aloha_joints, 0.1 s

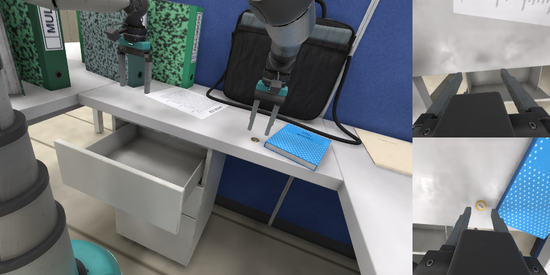R joints 47 38 -51 45 61 -73 0, 466 -371 792, 1 0 -100, 0 -100 0, 41. L joints 44 15 -58 78 43 -93 49, 423 41 829, 0 0 -100, 0 -100 0, 80. Torso joints 318. Camera -146 -374 1061, 84 22 -49, 34 -93 16
[0.764, 0.258, -1.017, 1.356, 0.756, -1.625, 0.848, 1.00, 0.826, 0.670, -0.893, 0.782, 1.057, -1.274, -0.008, 0.52, 0.318]

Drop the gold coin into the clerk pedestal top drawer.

[0.764, 0.258, -1.017, 1.356, 0.756, -1.625, 0.848, 1.00, 0.821, 0.660, -0.892, 0.760, 1.055, -1.258, -0.018, 0.52, 0.318]
